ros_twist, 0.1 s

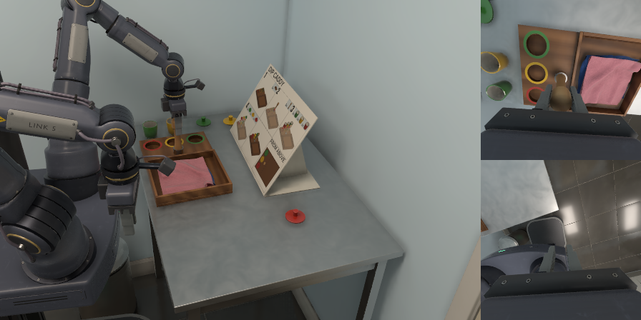R 235 -228 272, 0 0 -100, -8 -100 0, 22. L 358 399 123, 0 0 -100, 17 -99 0, 34. Base. Camera 323 -946 900, 15 81 -56, 98 -17 2

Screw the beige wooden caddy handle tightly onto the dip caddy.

right_twist: {linear: {x: 0.010, y: -0.018, z: -0.006}, angular: {x: 0.02, y: 0.00, z: 0.00}}
right_gripper: {position: 0.022}
left_twist: {linear: {x: 0.096, y: -0.075, z: 0.063}, angular: {x: -0.12, y: -0.23, z: -0.95}}
left_gripper: {position: 0.024}
cmd_vel: {linear: {x: 0.003, y: -0.004}, angular: {z: -0.01}}
